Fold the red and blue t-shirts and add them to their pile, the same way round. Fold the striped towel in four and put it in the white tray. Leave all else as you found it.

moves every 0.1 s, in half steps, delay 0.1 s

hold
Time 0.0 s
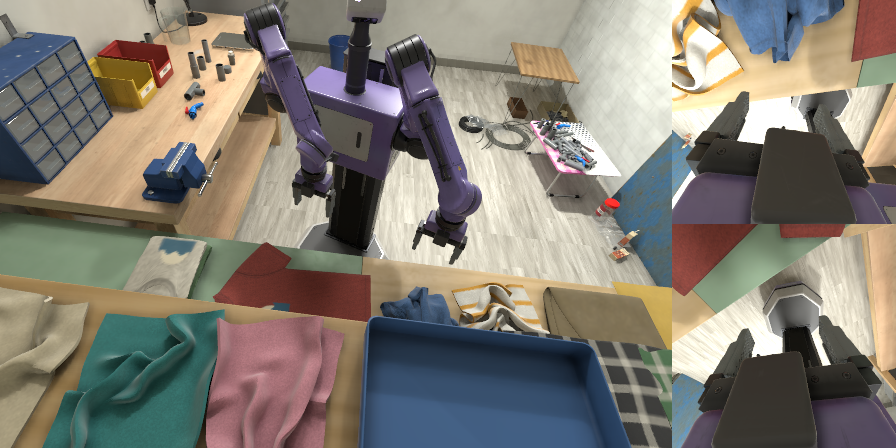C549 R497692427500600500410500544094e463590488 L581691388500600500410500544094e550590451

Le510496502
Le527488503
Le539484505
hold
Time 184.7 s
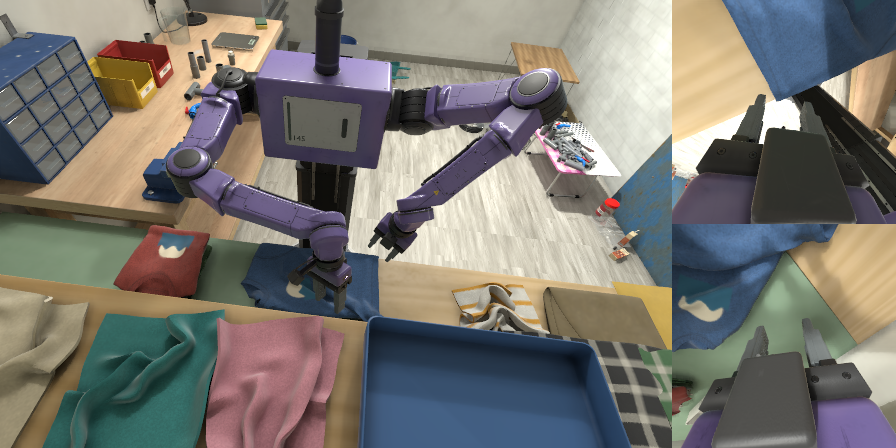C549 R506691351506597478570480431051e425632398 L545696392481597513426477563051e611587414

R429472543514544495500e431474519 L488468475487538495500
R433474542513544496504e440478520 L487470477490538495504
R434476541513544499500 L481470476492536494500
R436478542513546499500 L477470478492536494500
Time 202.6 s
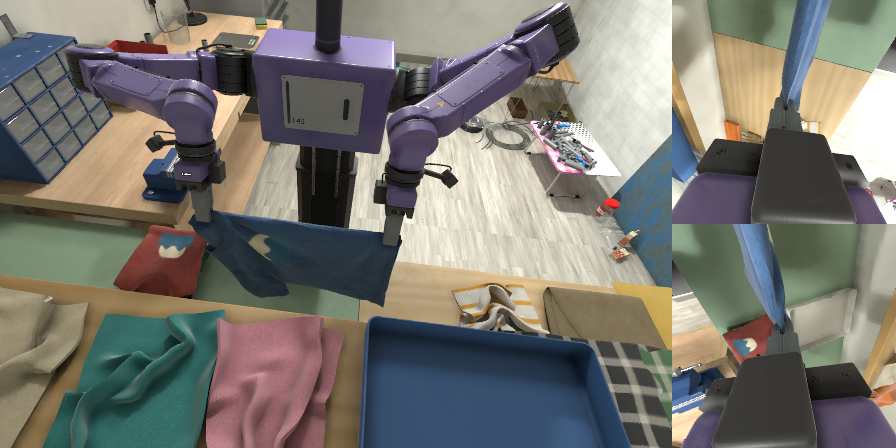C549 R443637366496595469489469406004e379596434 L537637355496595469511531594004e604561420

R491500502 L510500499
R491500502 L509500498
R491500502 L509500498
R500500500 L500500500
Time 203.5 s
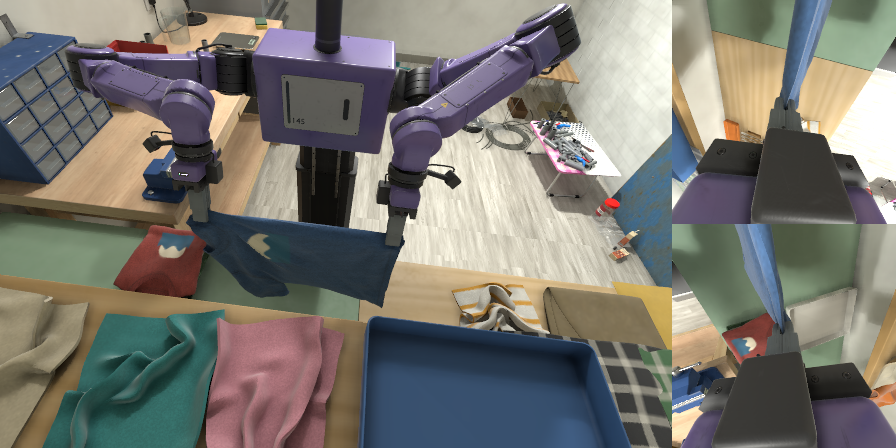C549 R442638367496595469489469406004e379596435 L538637355496595469511531594004e605562420

hold
R497500481494500500500 L498500483494500500500
R495502462487500501500 L493502463489500499500
R490504439480502502500 L487506439482500501500
R487508423476500503500 L485510424476500503500
R485510419471500504500 L485514419471500504500
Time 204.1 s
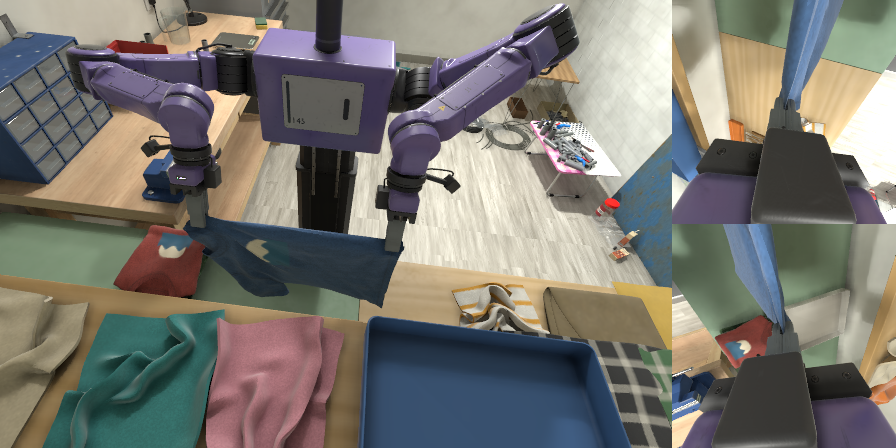C549 R441638361496593464489464407004e379597434 L537638350496593465511536593004e603561418

R487514420470500503500e503526486 L485514421469500504500e482510471
R489514429470500503500 L488516430470500503500e483510472
R490516436473500503500 L490516436473500503500e483510475
R493518442474500504500 L493520442476500503500
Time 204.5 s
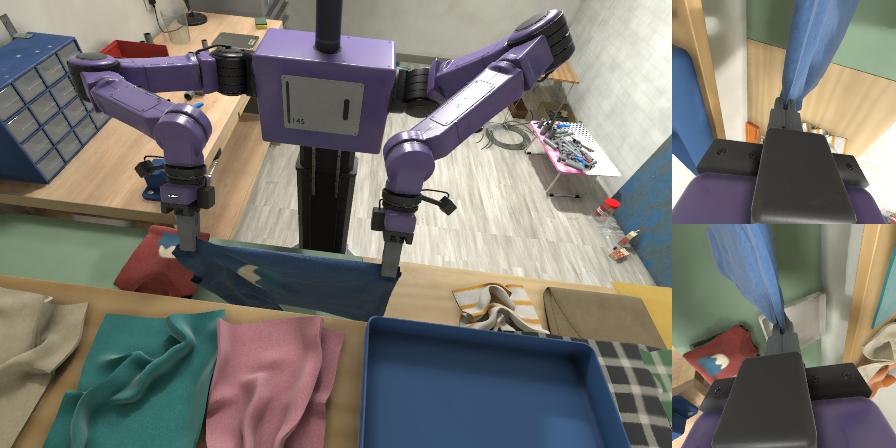C549 R439641347494586449489448415004e380601430 L535641335494585448510552585004e598563412

R493524444477500502500 L494524446479500503500
R494528452480500502500 L495528453480500502500
R495530462480500502500 L496530460481500503500
R497534476484500504500 L497534476486500502500
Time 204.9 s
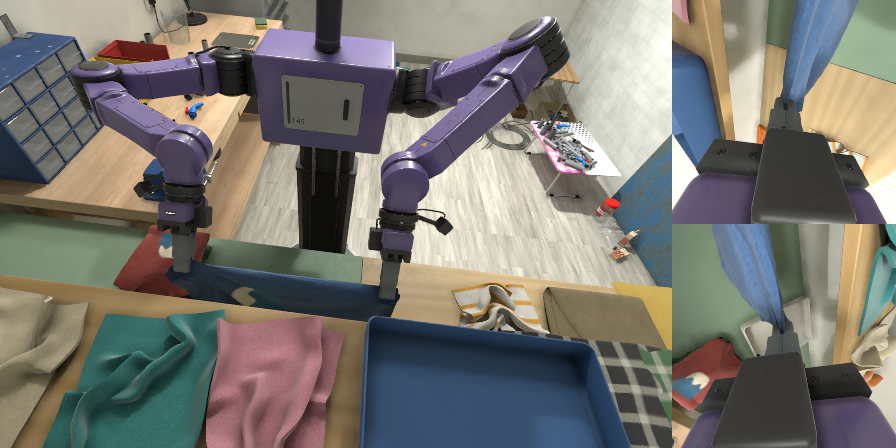C549 R438644338493579440490439421004e381604429 L534645327493579440509561579004e596564409

R499538490489500502500 L499538490489500502500
R501542507 L501542507
R502546520 L503546519e506518486
R503548527 L504548529
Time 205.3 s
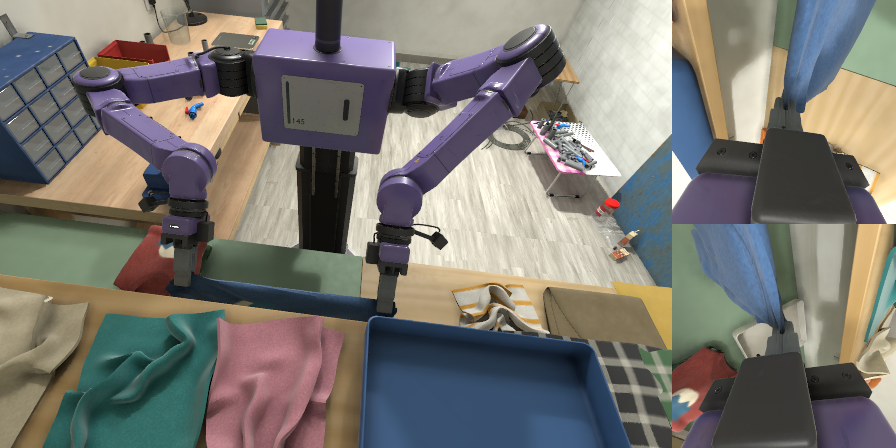C549 R438651335492575434491434426004e381607429 L533651324492575434509566574004e594566406

R503548533501500499500e489520515 L506548533501500499500
R505548538504500499500e489520515 L507548540504500499500
R506546546507500499500e489516515 L506546546507500499500
R506544551e489512515 L508544550507500499500
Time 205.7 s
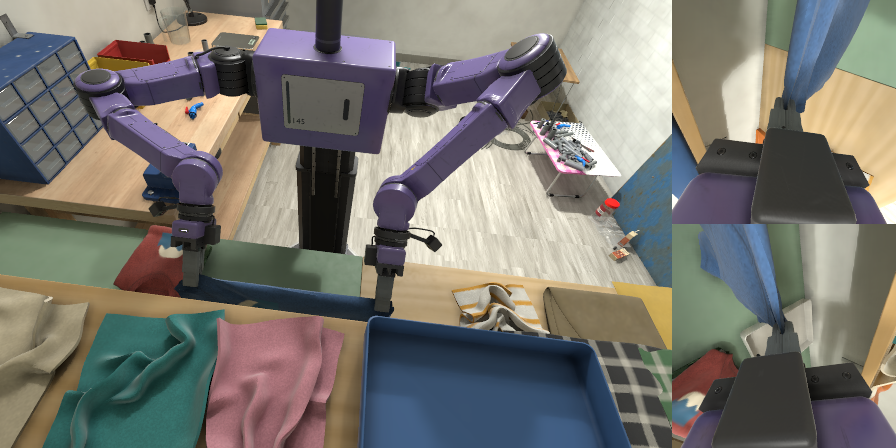C549 R439660342493575435490434425004e379610432 L534660331493576435509566575004e596570404

R506544554507500499500e489514518 L507544553507500499500e509508498
R507546553507500499500 L507544553e512514495
R506546551507500499500 L506546551507500499500
R506548548507500499500 L506546548507500499500
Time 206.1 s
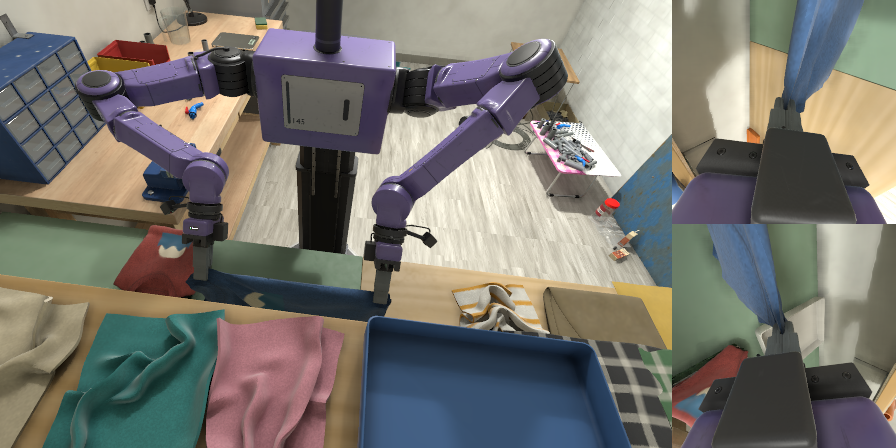C549 R440667350493578437490437423004e377612434 L535667338493578438509563577004e597571403

R505546547506500500500 L508548547507500499500
R505548547506500500500 L508548547507500499500
R505548547506500500500 L508548547
R506548546507500499500 L505548547507500499500
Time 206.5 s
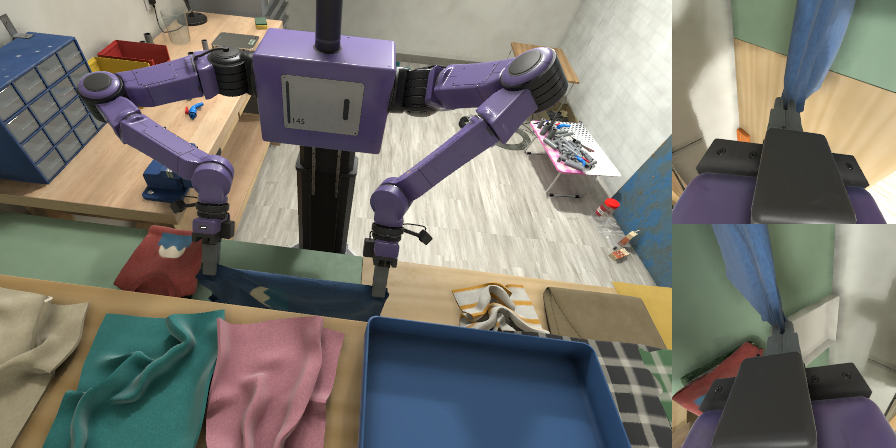C549 R441676359493580441490440420004e376615437 L536676348493581441510559580004e598575401

R506548546507500499500 L506548546
R505546541507500499500 L505546541507500499500
R505542538 L505542538
R503534530506500500500 L504534531504500499500
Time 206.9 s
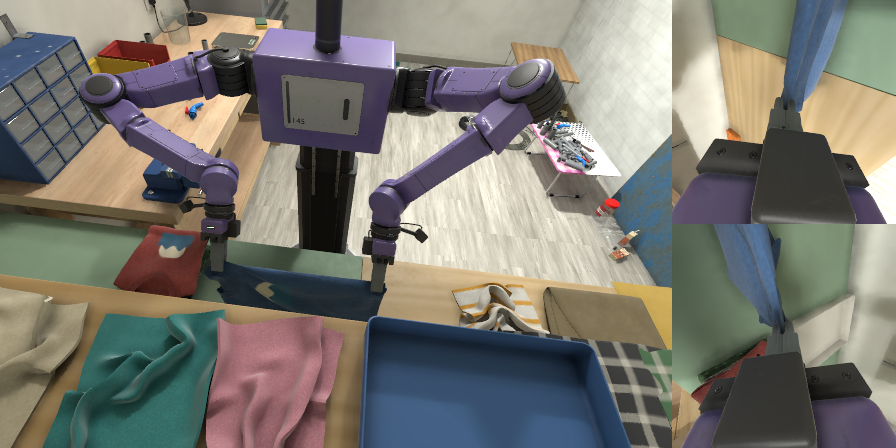C549 R442683366494582444490443418004e376616438 L537684354493582444510557582004e598578399

R502526523 L503526524
R502516514
L503506506
L501502501
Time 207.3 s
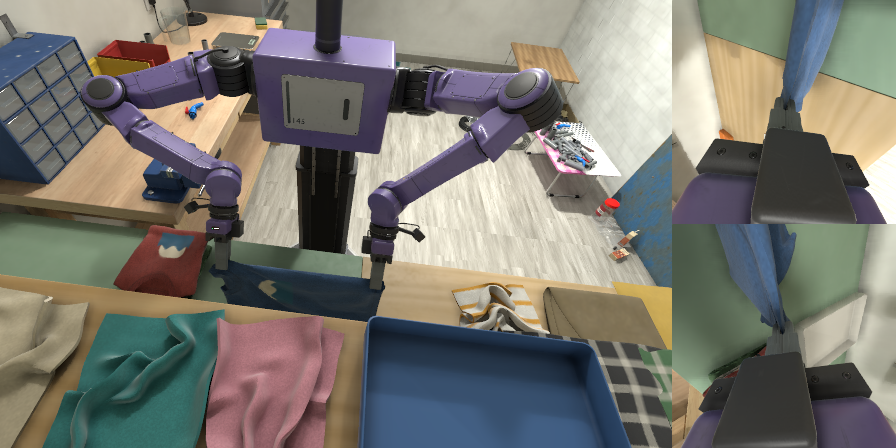C549 R442688370494584446490445417004e375618439 L538689359494584445510555583004e598581397

hold
hold
hold
hold
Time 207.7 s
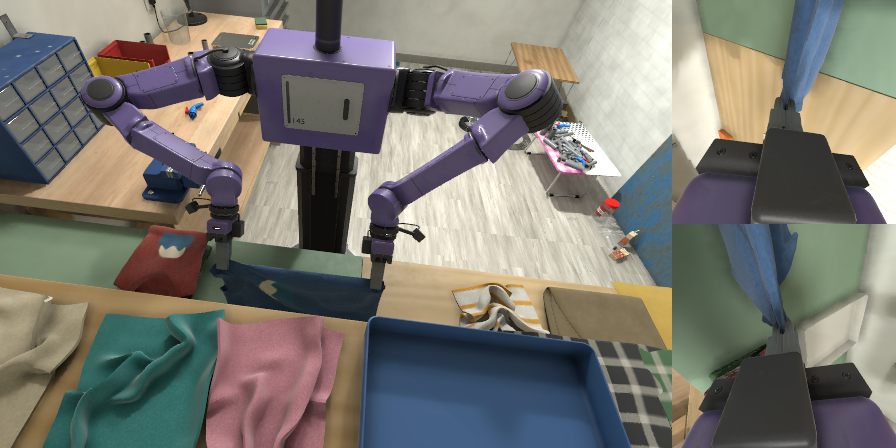C549 R442689370494584446490445417004e375618439 L538689359494584445510555583004e598582397

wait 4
R500508508 L501508507503500500500
R501518516501500499500e498510507 L501518516
R502532528503500500500e500518508 L503532527503500500500
R501542534 L504540534503500500500
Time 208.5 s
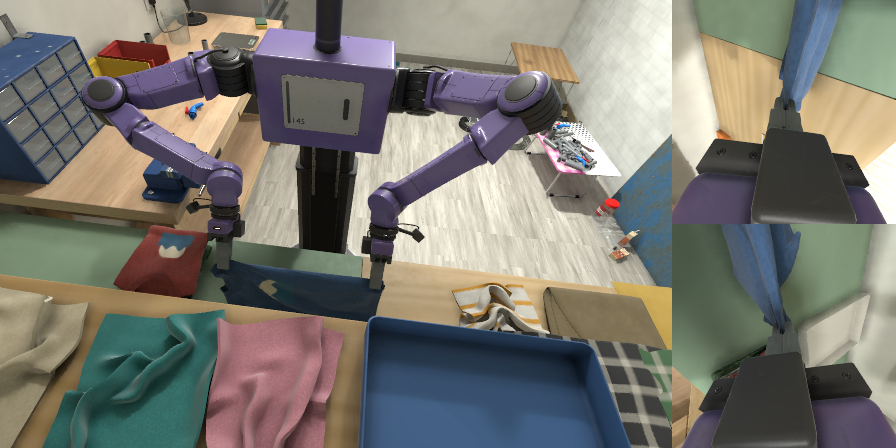C549 R442691372494584446490446417004e375619440 L538692361494584447510554584004e598583396

R502546538504500502500 L504544537504500499500
R502546538504500499500 L505544538504500499500
R505544538504500499500 L505544538504500499500
R504544537504500499500 L505542538504500499500e503540489
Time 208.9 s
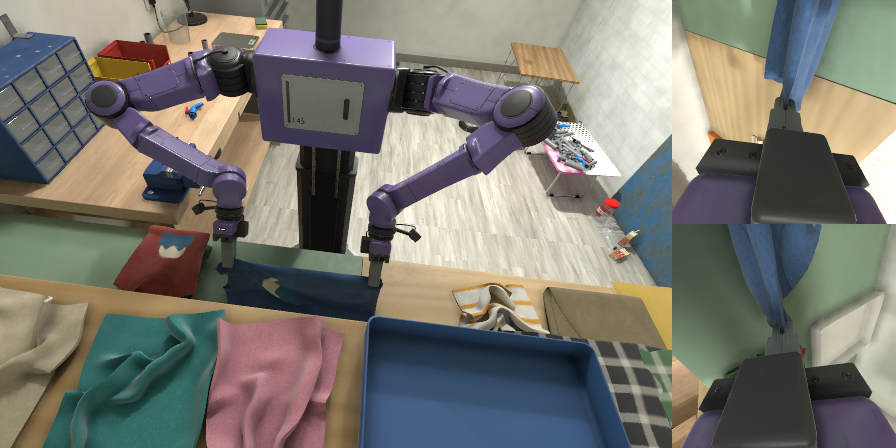C549 R443698378494585448490447416004e375622440 L538698367494585448510552585004e597587394

R505542538506500500500 L505542538506500500500e502538490
R504540537 L504540537e502538490
R504540537504500502500 L505540536503500500500
R503540536503500500500 L504538534503500500500
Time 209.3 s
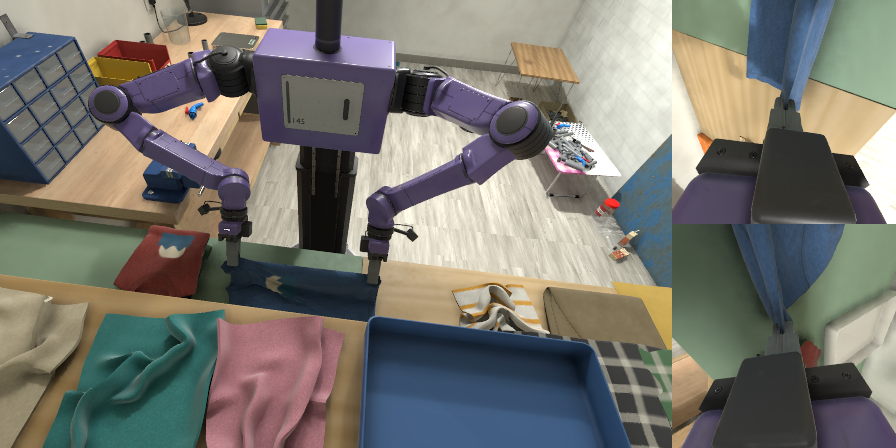C549 R444705384494586450490450414004e375624441 L539705373494587450510550586004e597594392

R503538536503500500500 L504538534504500499500
R504536534504500499500 L504536534
R504536534 L504536534504500499500
R503534533 L505534536
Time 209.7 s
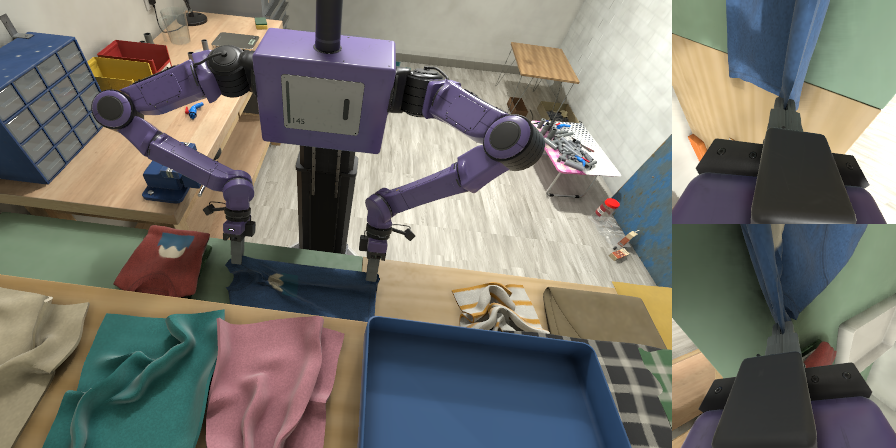C549 R444713391495587452490452413004e376628442 L540713380494588452511548587004e596602390

R504532534503500500500 L506530533503500500500
R504528534 L507528534
R504524534 L504524534
R504522534 L504522534
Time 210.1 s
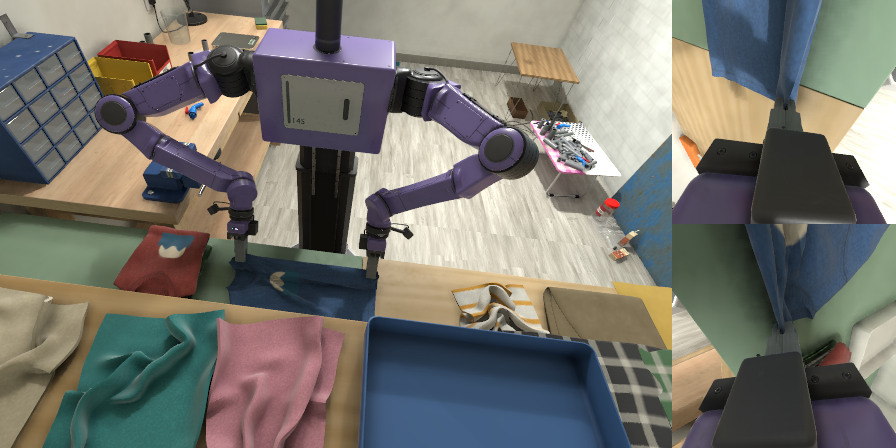C549 R445717396495588453490453413004e376629442 L541717385494588453511547588004e596606389

R504518531 L504518531
R503516530 L504516529
R502512523e501512510 L503512524
R502510520 L503508519
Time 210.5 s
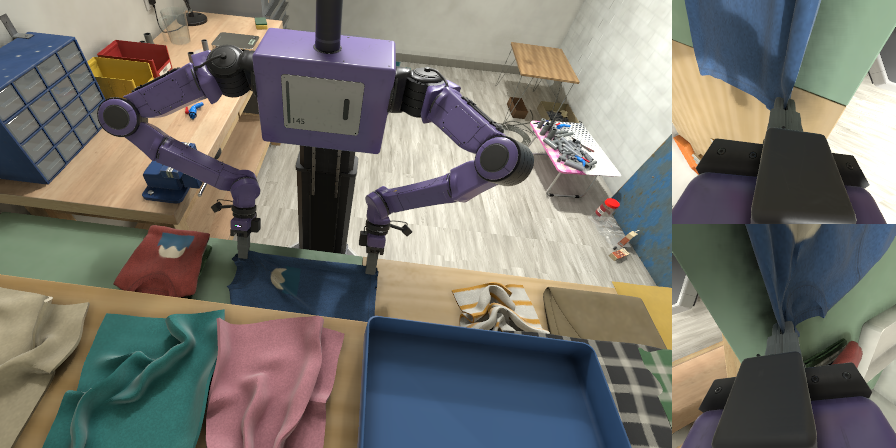C549 R446721401495588453490452413004e377631443 L541720390494588453511547588004e596611389

L502504511
hold
hold
hold
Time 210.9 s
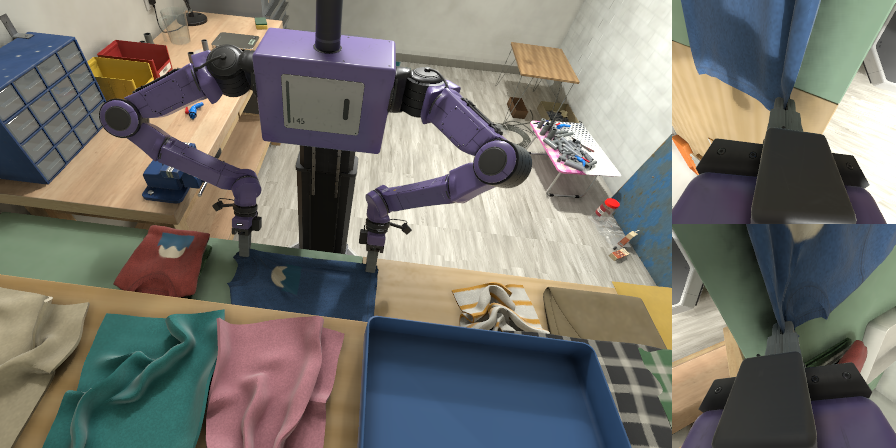C549 R446722403495588453490453413004e377633444 L541721392494588453511547588004e596612389

hold
L500500500
R500500500501500499524 L500500500501500499524
hold
hold
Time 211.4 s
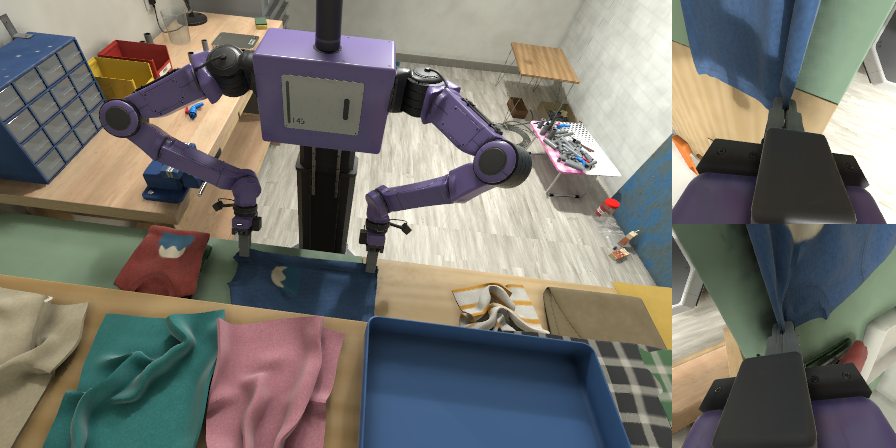C549 R446722403495588453490453412019e377633444 L541721392494588454511547588021e596612389

hold
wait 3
R501492504506500500500 L501494504506500500500
R501484507511500501500 L502488509511498501500
R501474510518500499500 L502476511518498499500
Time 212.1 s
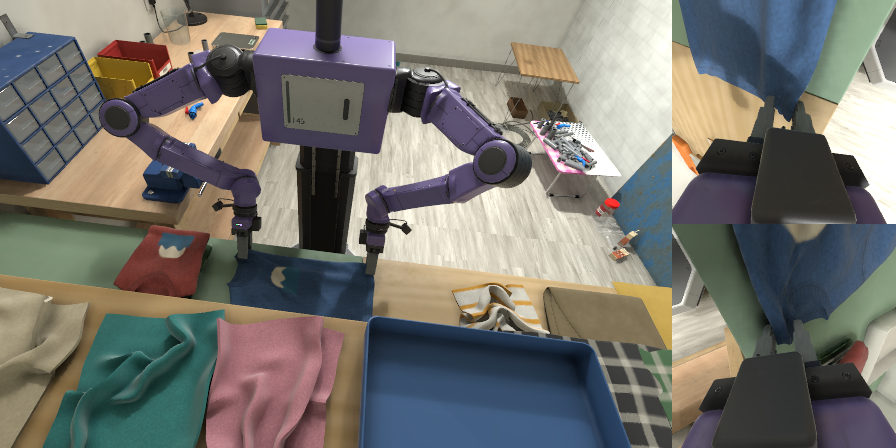C549 R446721404495589455489455412028e376632444 L541721392495589455511545589028e596610389

R502466511526500498505 L502468511524500497506
R501458510530500497500 L502458509529500496500
R501450501533500497508 L501452501531500496507
R497442479536500497500 L499444482536500495500
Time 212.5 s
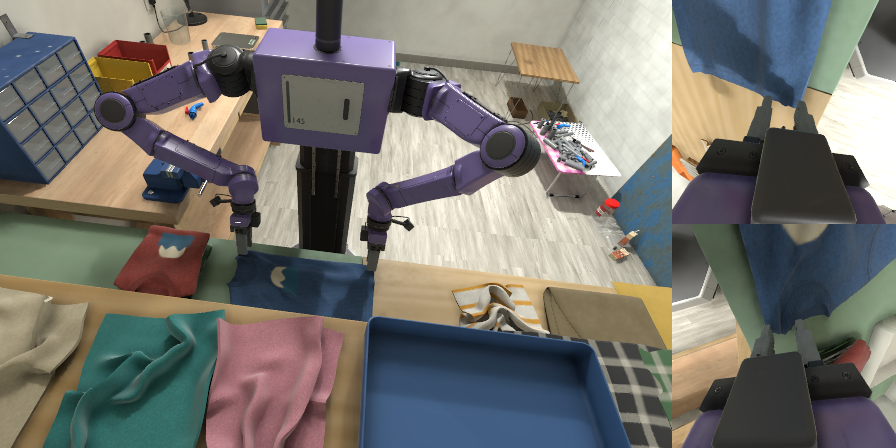C549 R446716405496594466489466407033e375628444 L542716394496594466511534593034e596602390

R495436456537500496508 L495438459538500495508e468384521
R493434433538502495500 L490434433538500495500e459390524
R491436419538502495507 L485436416537498496507e471422521
R492444408529500496500 L482442406527498500500
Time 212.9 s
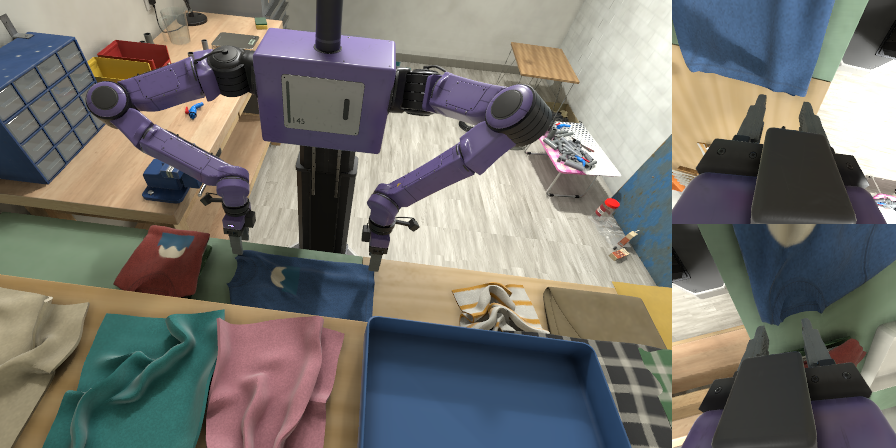C549 R445705398498599490488489401056e376620437 L542705387500599490512510599056e591581394

R490452403516500496505e523486454 L482452403518500502505
R492464405507500499500 L486464404
R490472409503500500503 L490474409503500500503
R491482422500500500500 L492482423500500500500
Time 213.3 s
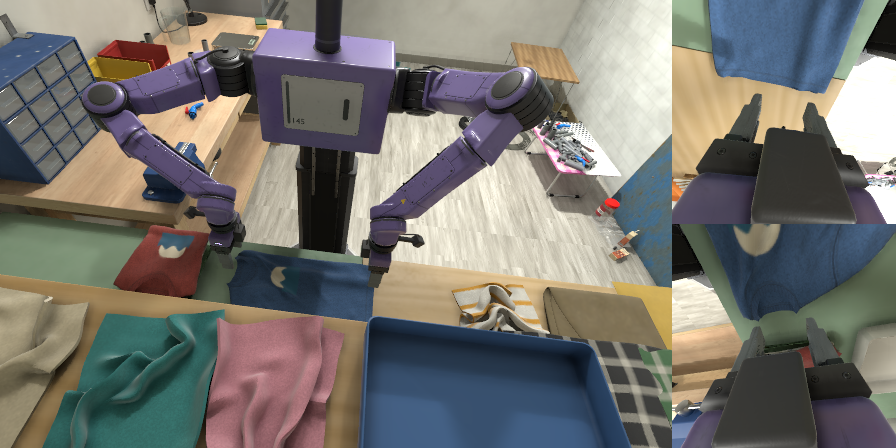C549 R444697384499600500488500401061e379618431 L539697372499600500511500599061e591580395

R490488439 L493488439
R493494463 L495494464
L498498483
hold
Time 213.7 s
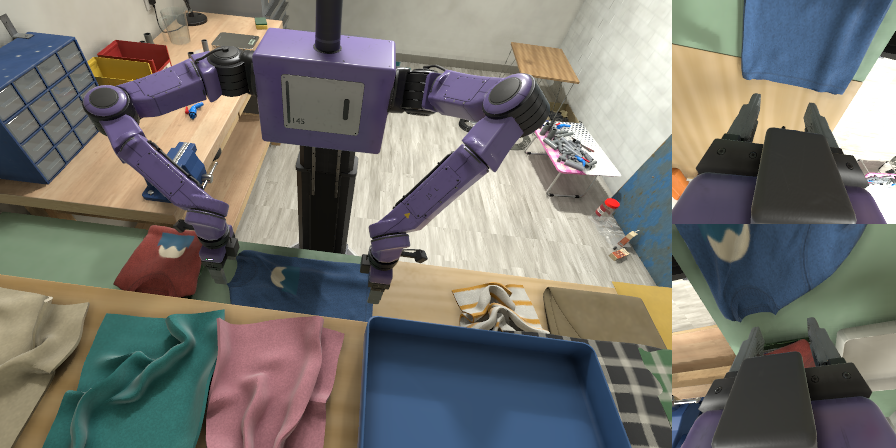C549 R442695372499600501488501401064e383616426 L538695360500600500511500599064e590582393

hold
R500500500
hold
R503512497 L497512497
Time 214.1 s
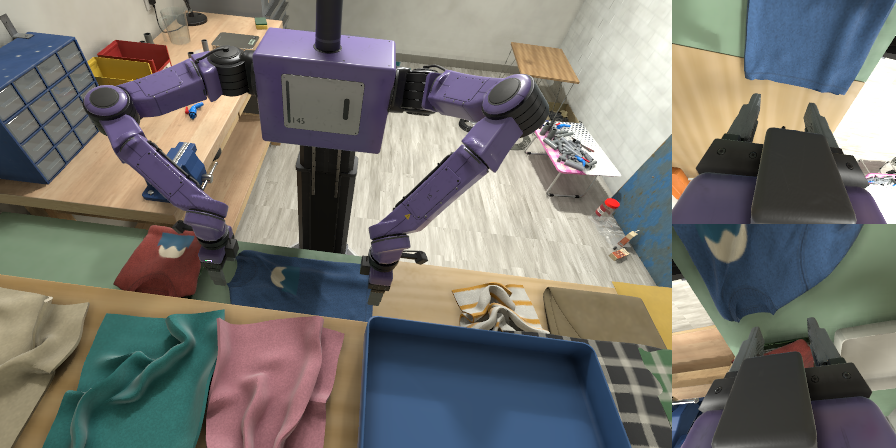C549 R442695371499600500488500401064e383616426 L538695360499600500511500599064e590582393

R509534492 L495532494e489526485
R515560487 L492560488e477544475
R521584481 L487582482e468560467
R521594481 L488594481e462566467
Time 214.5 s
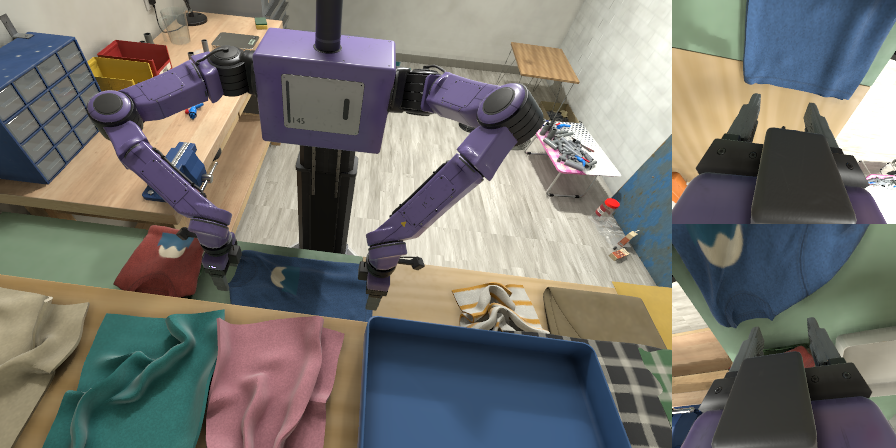C549 R444701370499600500488500401064e385619424 L537701359500600500511500599064e588586391

R518594484499498499500 L489592485e462568470
R513584491 L493582490e468560477
R509570495 L495570494e474552483
R504556499 L497554497e481544488
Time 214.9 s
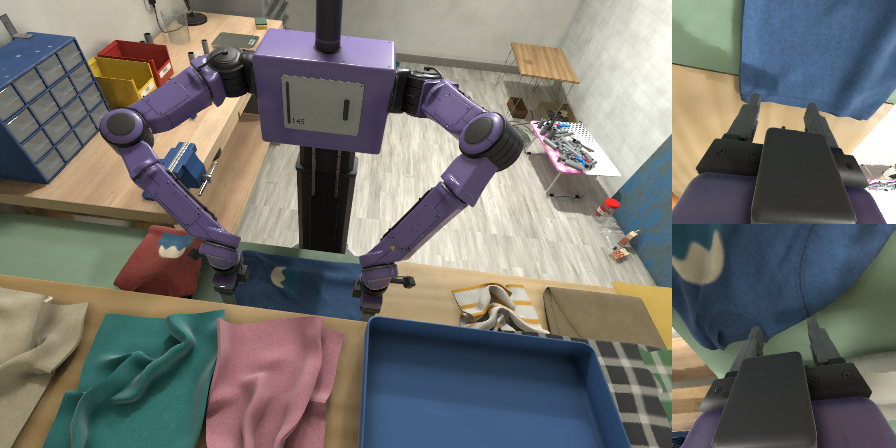C549 R447717367500600500489500401064e390626419 L535717356500600500511500599064e582597386

R501540499 L499540499499500499500
R500526500 L500524500
hold
R500504500 L500504500
